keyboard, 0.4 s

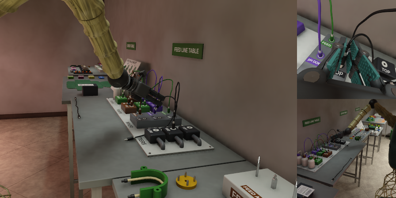R 57 247 1091, 76 48 43, 50 0 -87, 12. Camera 378, 1 22 98, 100 -4 0

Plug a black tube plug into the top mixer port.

> d11 f25 w3 i1 q2 l2 x2
